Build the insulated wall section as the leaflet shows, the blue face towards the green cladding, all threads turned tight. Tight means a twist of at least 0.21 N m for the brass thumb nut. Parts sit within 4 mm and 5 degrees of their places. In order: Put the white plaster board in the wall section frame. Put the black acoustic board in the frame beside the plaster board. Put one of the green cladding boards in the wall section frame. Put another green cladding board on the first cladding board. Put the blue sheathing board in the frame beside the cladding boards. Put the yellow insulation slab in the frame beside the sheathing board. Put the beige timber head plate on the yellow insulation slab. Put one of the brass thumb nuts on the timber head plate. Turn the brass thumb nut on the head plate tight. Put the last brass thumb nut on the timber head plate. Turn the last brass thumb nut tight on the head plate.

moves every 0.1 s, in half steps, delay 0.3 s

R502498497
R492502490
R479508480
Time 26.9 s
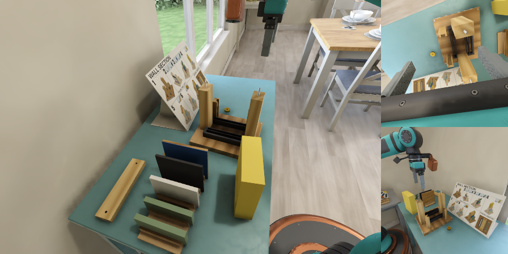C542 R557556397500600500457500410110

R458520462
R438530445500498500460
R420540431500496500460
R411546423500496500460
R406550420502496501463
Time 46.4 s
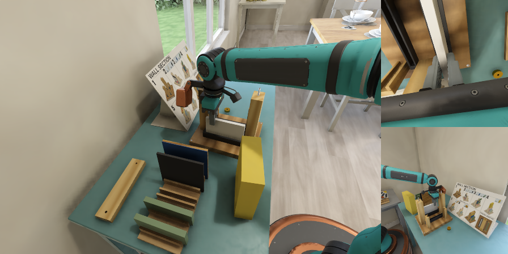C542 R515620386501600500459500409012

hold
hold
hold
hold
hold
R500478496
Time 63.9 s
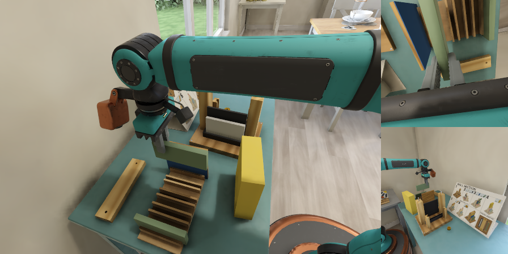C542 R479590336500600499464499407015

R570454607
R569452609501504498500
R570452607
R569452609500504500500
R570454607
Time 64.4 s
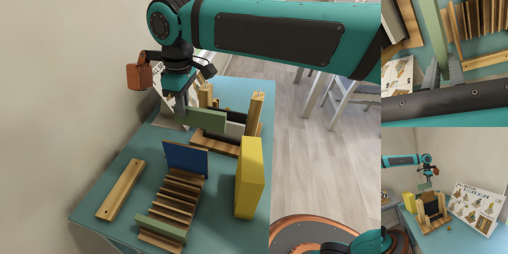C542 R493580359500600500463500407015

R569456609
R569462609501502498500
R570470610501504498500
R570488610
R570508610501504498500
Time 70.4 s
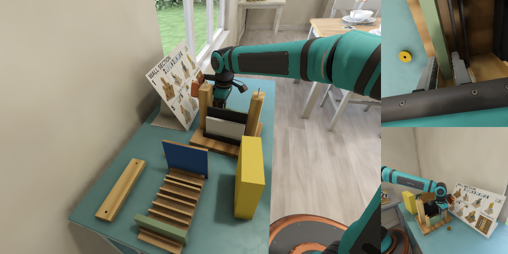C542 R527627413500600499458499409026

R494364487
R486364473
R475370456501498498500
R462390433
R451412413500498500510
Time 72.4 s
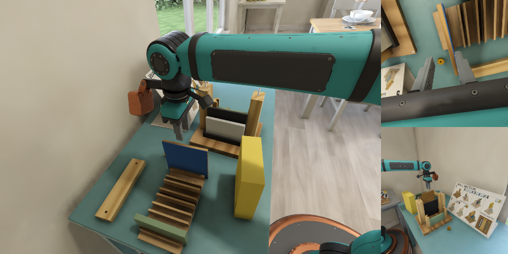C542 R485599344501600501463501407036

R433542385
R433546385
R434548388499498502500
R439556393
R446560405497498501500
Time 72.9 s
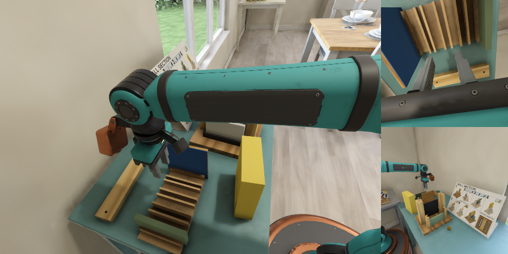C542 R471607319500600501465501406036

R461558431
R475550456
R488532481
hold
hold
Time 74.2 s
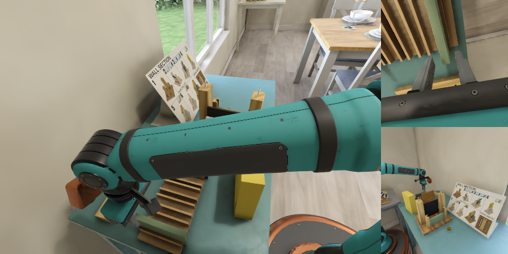C542 R459622300500600500466500406036

R504512500
R506528499502498501500
R506542499
R506548499
R504544500
R503538502
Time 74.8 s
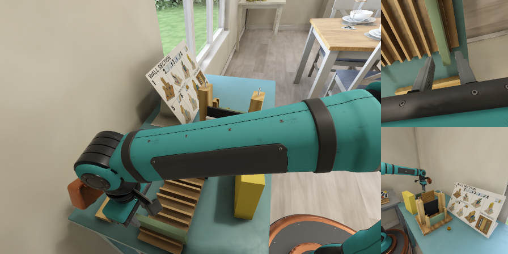C542 R460625300500600500466500406036

R502522501
hold
hold
R503498499500500500464
hold
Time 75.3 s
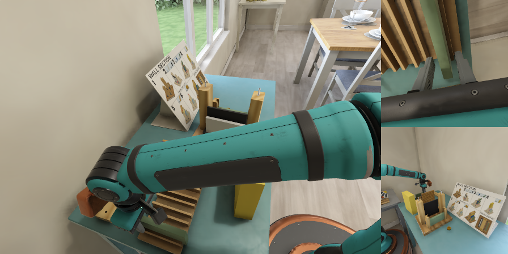C542 R460633300500600500466500406036

hold
hold
hold
hold
R502480501
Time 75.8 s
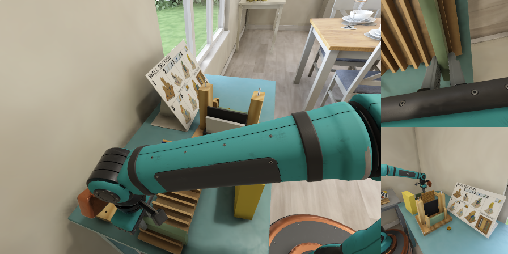C542 R460633300500600500466500406015

R502462501
R503434502
R506414509
R514394523
R525384539500502500500
R538384559
R549392576500502500500
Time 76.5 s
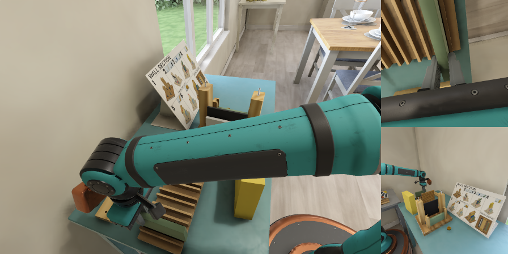C542 R460622301500600500466500406015

R556406592500502500500
R560416599
R563428606500502500500
R566438610501502498500
R569444612501504498500
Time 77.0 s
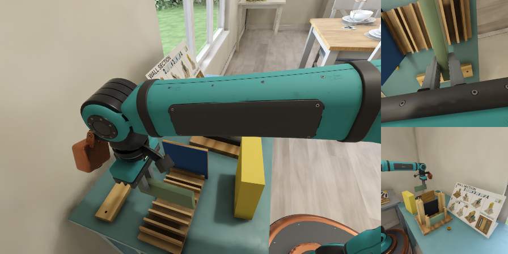C542 R469600315499600500465500406015

R570448615
R570450615
R570452615501502498500
R570452615
R571452616501504498500
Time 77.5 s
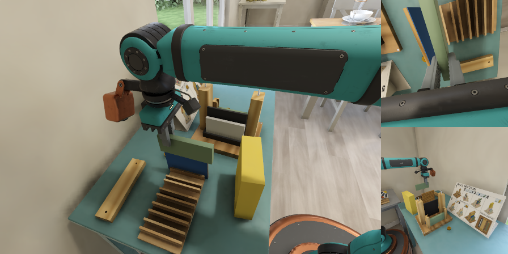C542 R483587339500600499463499407015

R570452617
R569452616
R569450616503502499500
R570452615
R571456616501504498500
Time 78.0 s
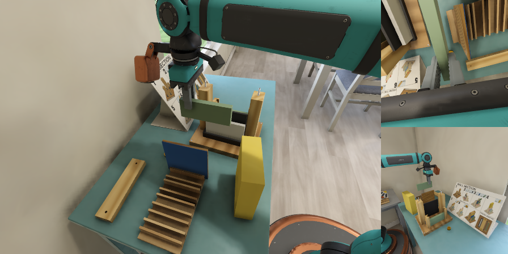C542 R498577364500600499461499408015

R570464617
R571478620501504498500
R570498617
R567530611
R559562598501502498500
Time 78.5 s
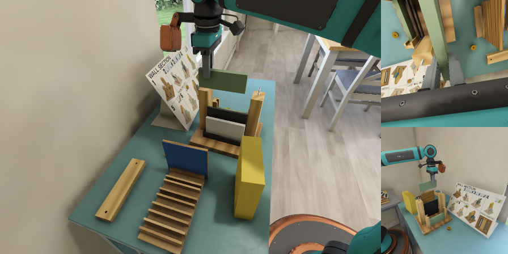C542 R513568389500600499460499408015

R547596576
R534616555
R520626532
R511622516
R504600505
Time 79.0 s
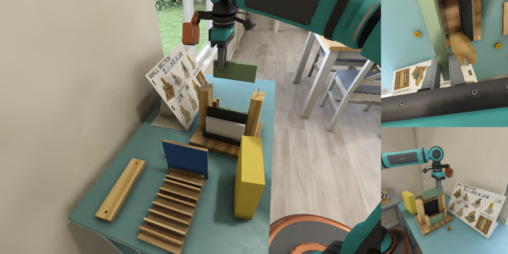C542 R525578410500600499458499409015

R503572499
R501540498
hold
hold
hold
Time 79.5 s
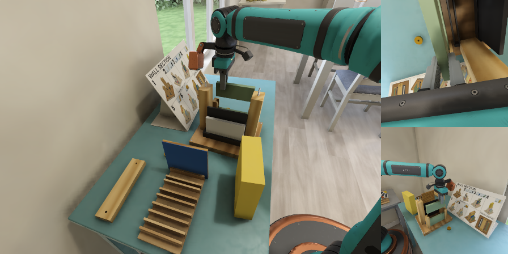C542 R527601413501600500458500409015

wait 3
R500496496
hold
hold
R500496496
hold
hold
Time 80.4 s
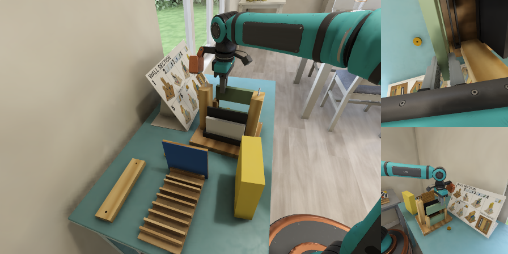C542 R527602413500600500458500409015

R502504497
R501512498
R501516498
R499516497
R500510496
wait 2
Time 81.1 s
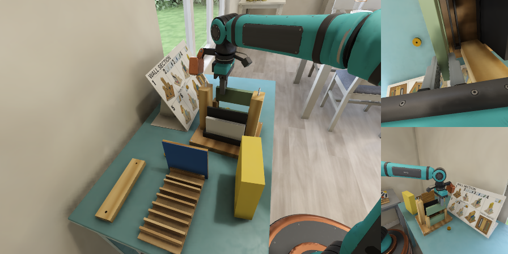C542 R527605413501600500458500409015

hold
R501512498
R501526498
R501536498
R502536497
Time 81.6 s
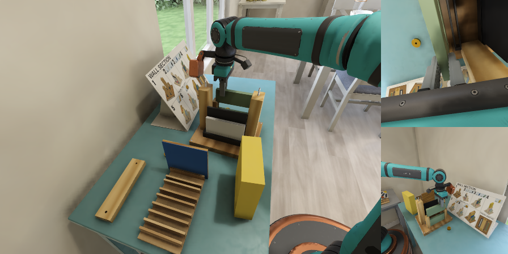C542 R527606413501600500458500409015

R502528497
R500520496
hold
hold
hold
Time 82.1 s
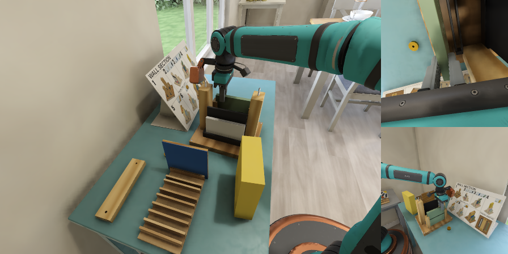C542 R527614413501600500458500409015

R501498498500500500511
hold
R501498498
hold
hold
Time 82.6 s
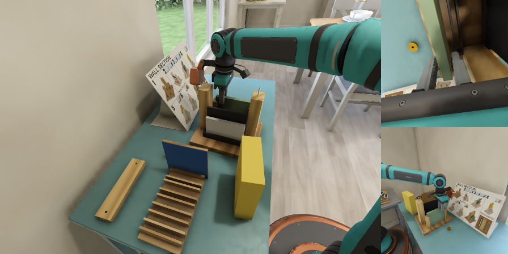C542 R527614413501600500458500409026

hold
R499478497
R499456497
R499422494
R498398492
R492378483
R482374472500500500504
R468380454500498500500
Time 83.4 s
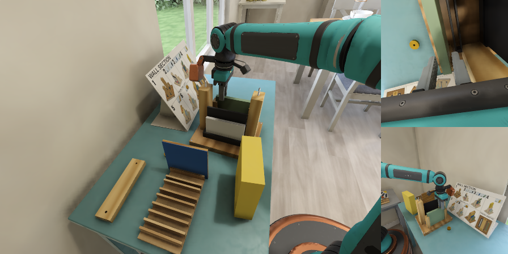C542 R527606413500600500458500409026

R453396435
R437424416500496500500
R427454402
R420486393499496502500
R419508392499496502500
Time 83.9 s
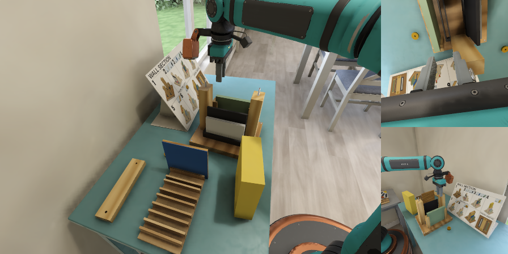C542 R520582405500600500459500409030

R419526392499496502500
R420536393499496502500
R420542393499496502500
R422544395
R421546396500496500500
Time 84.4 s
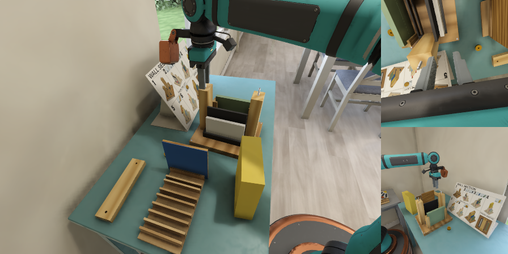C542 R503581383500600500462500408030

R423548397
R425550401499496502500
R431550410499496502500
R449546430
R466538453
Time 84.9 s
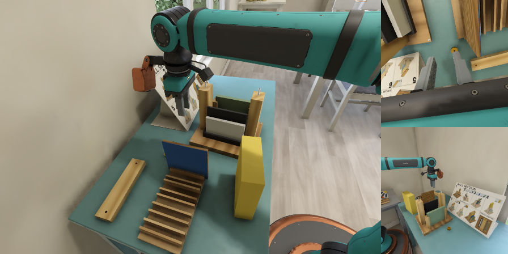C542 R486591361501600501464501407030

R483524475
hold
hold
hold
hold
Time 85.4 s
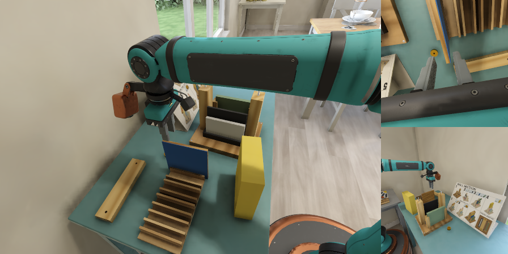C542 R477599349500600500466500406030

hold
R503498499
R502498501
hold
R502498501
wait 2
R504512498
R507528497
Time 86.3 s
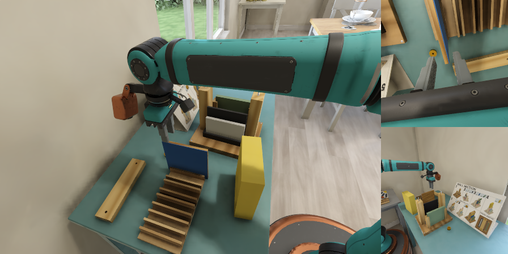C542 R477600349500600500466500406030

R507544497
R504550498
R503546499
R501538498
R503522499
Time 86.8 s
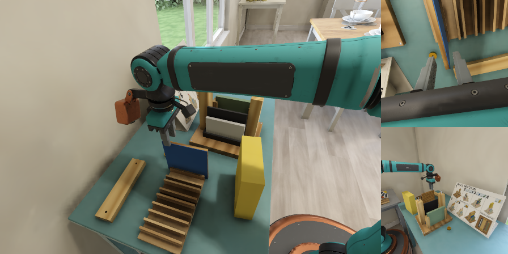C542 R478606349500600500466500406030

hold
R503502499
R501498498500500500470
R501498498
hold
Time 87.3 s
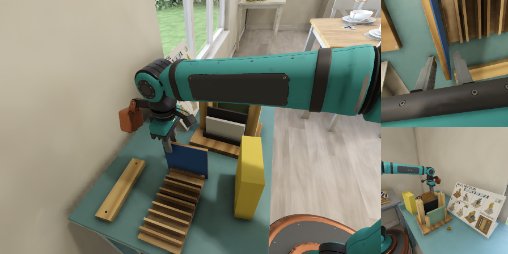C542 R478611349500600500466500406030

hold
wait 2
R503482499
R503462499
R504438500500502500500
R506420501500506500500
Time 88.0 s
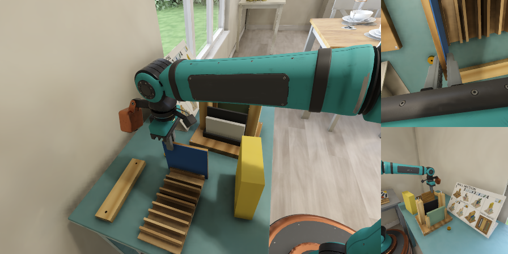C542 R478611349500600500466500406009

R519406512500524500500
R532400520500544500500
R548410533500564500500
R560426540500578500500
R565438543500586500500
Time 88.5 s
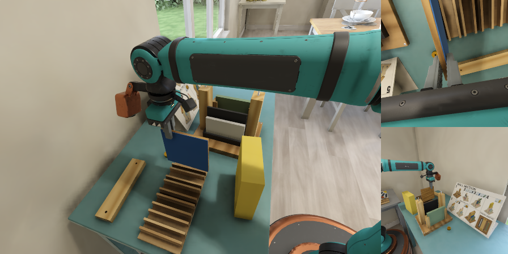C542 R480595351500600500455500411009

R568444545501590498500
R567446544501590498500
R566446546501590498500
R567446544501590498500
R568446545501592498500
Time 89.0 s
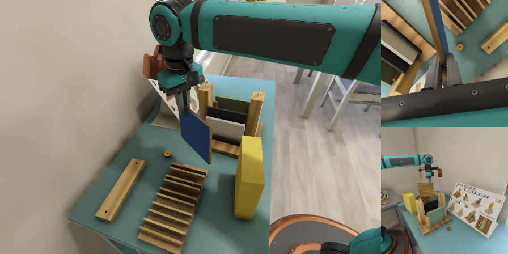C542 R493581360500600500411499454009

R567446544501592498500
R567446544500590500500
R567446544500590500500
R567446544500590500500
R567446544499590497500
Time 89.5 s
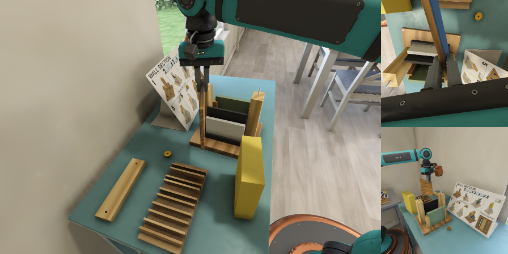C542 R507570370500600500402500521009

R567446544499590497500
R567446544498590499500
R567448544500590500500
R567446544500590500500
R565446543500590500500
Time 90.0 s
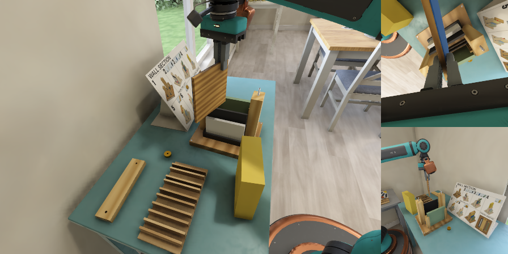C542 R521559380500600500437500578009

R566446541500590500500
R566450541500590500500
R566468541500590500500
R562494541498586499500
R547544530498564499500
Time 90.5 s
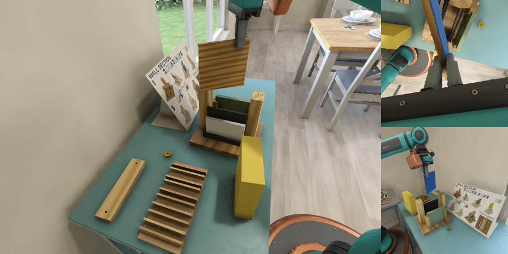C542 R535548390500600500500500600009

R527592517500538500500
R511624505
R506634499
R502636497
R502636497
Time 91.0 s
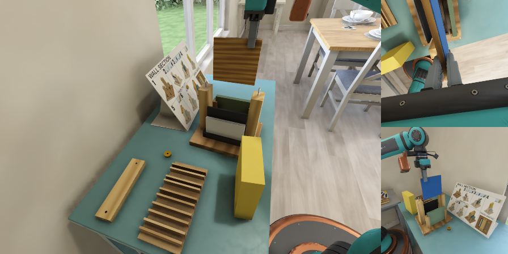C542 R544559396500600499542501591009

R500632496
R502622497
R502598497
R501570498
R500538496
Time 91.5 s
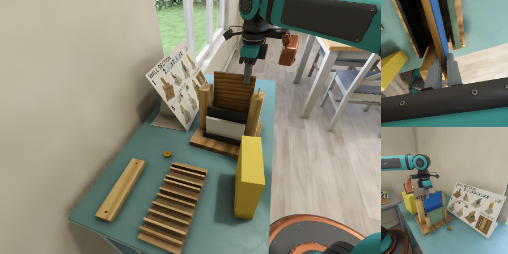C542 R544589396500600500542501591009

hold
hold
R501496498500500500500
hold
hold
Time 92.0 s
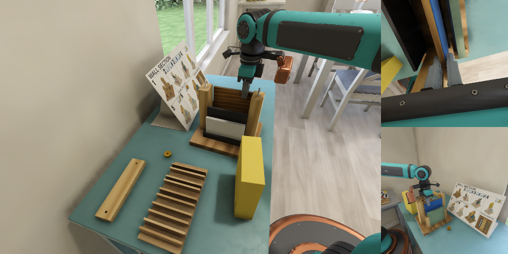C542 R544599396500600500542500591009

R501504498
R503512499
R503518499
R501522498
R499526497
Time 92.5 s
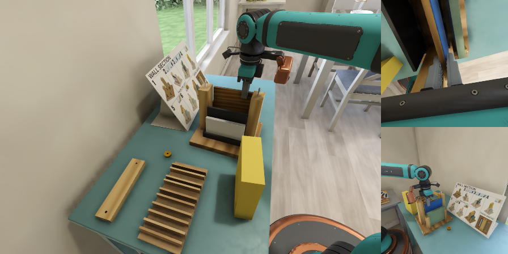C542 R545600396500600499542501591009

R501532498
R501528498
R502520497
R502510497
hold
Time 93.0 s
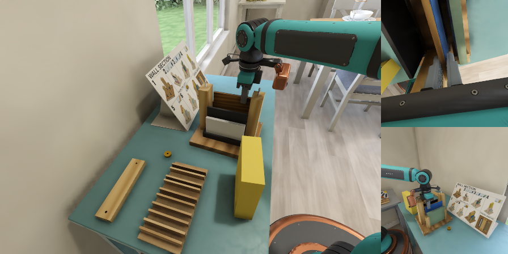C542 R545606396500600499542501591009

hold
hold
R501498498500500500511
hold
hold
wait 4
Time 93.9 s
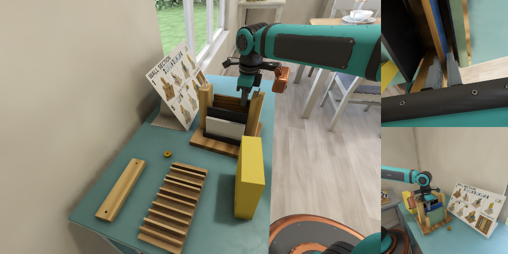C542 R545608396500600499542501591011

hold
hold
R499498497
R500498496
hold
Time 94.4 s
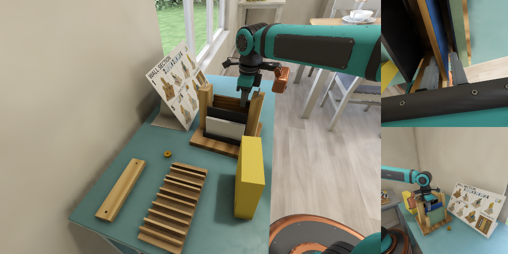C542 R545608396500600499542501591020

hold
hold
hold
hold
hold
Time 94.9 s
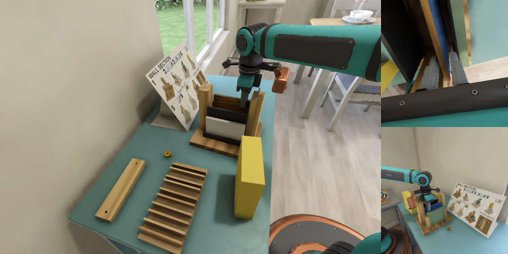C542 R545608396500600499542501591020

hold
hold
hold
hold
hold
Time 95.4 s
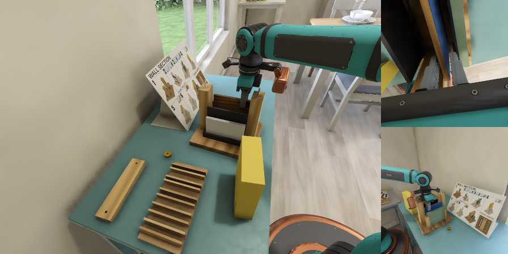C542 R545608396500600499542501591020

R499480497
R499460497
R500430493500498500500
R500408488500492500500
R496396472500480500500
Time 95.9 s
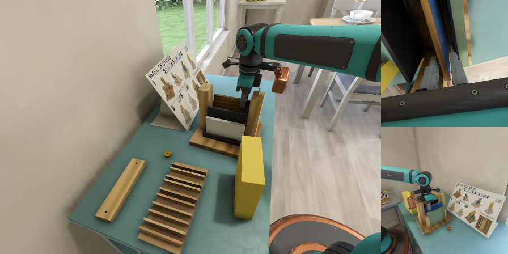C542 R544606396500600499542501591020

R494398454500466500540
R491422431500448500540
R489446415500436500540
R488474405500428500535
R488490403500426500500
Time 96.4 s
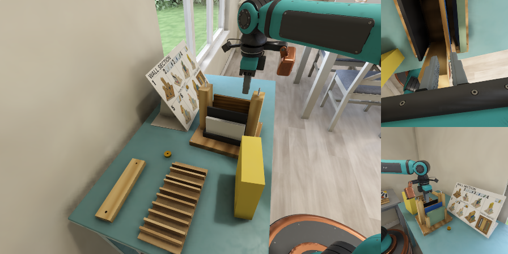C542 R544588391500600499530501596030

R489500401500426500500
R488504403499426502500
R486506402499424502500
R486506402499424502500
R488504403500424500500
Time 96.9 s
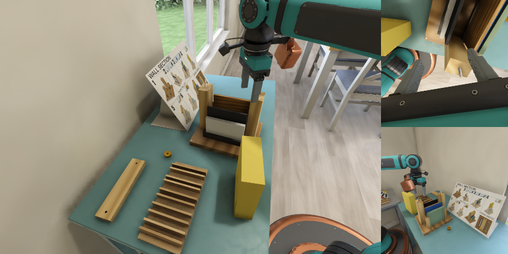C542 R541583371501600500477500597076

R488504403500426500500
R488504403500426500500
R488506403499426502500
R489506408499430502500
R491504416499434502500
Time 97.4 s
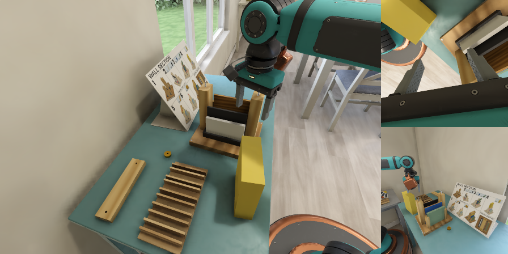C542 R538585351501600500428501569076

R492502434499448502500
R495500452499462502500
R498500473
R499500487500492500500
hold
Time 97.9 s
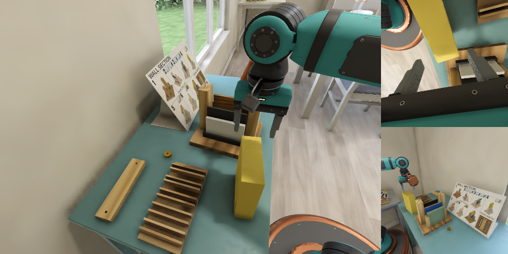C542 R535586333501600500404500528076

R501498498
hold
hold
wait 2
R502498501
hold
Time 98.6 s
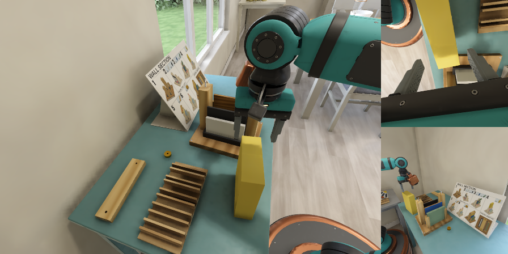C542 R535586331501600500402501522076

hold
R503500499
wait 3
R503510499
R503524499
R503542499499500502500
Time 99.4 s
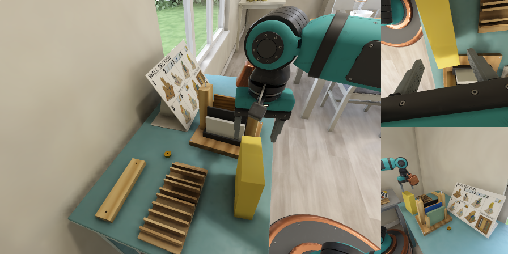C542 R535586331501600500402501522076

R503554499
R503556499
R503552499
R502546501
R503542499
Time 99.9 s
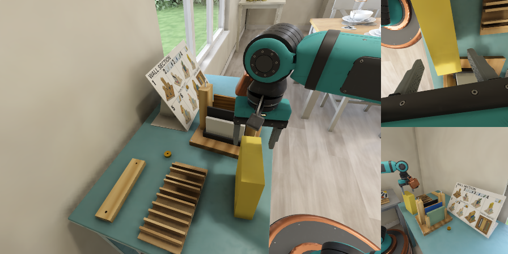C542 R535595331500600500402500522076

R501536498
R501530498
R503518499
R502508501
hold
